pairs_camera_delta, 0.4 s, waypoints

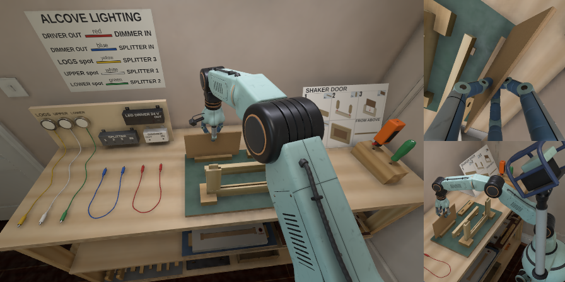R 4 -19 762, 0 72 69, -10 -69 72, 2, tips 0 -11 147, 8 5 145, -4 5 145. Base. Camera 664, 0 -72 -69

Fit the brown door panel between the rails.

position x=+17 y=-41 z=-65 grip=-2 thumb thumb_x=+0 thumb_y=+14 thumb_z=-8 index index_x=-13 index_y=-8 index_z=-8 middle middle_x=+12 middle_y=-10 middle_z=-9 | base forward=+0 left=+0 turn_left=+0.0
